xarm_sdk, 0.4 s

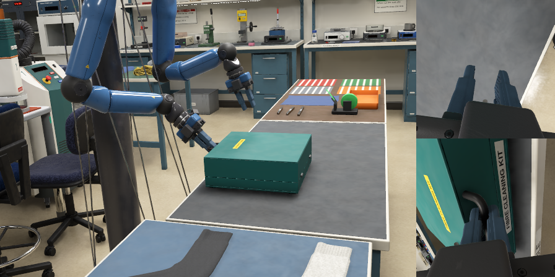R 332 -109 95, 73 0 -68, -68 -1 -73, 10. L 402 168 183, 34 0 -94, -94 0 -34, 28. Base. Camera 870 -1621 586, -33 90 -28, 94 32 -6
right.set_servo_cartesian([332.1, -108.7, 94.8, -132.9, -0.4, -90.0])
right.set_gripper_position(90)
left.set_servo_cartesian([401.6, 167.8, 183.5, -159.9, 0.2, -90.2])
left.set_gripper_position(254)
base.move(0.0, 0.0, 0.0)

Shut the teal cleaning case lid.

right.set_servo_cartesian([333.1, -109.4, 92.7, -134.0, -0.2, -90.0])
right.set_gripper_position(198)
left.set_servo_cartesian([402.3, 167.2, 183.4, -159.9, 0.2, -90.2])
base.move(0.0, -0.1, 0.0)
